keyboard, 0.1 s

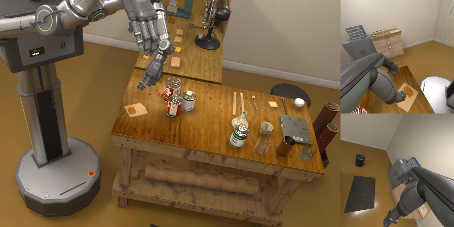R -13 571 921, 0 100 0, 61 0 -79, 114, tips 18 -13 147, 25 124 148, 5 125 149, -15 125 145, -33 123 122. L -4 1172 1423, -41 91 -3, 12 8 99, 59, tips 18 -17 148, 28 -94 149, 7 -94 149, -12 -48 79, -25 -47 71. Camera 2250, 10 70 71, 99 -14 0

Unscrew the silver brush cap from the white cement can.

L> d21 r2 w4 e3 l2
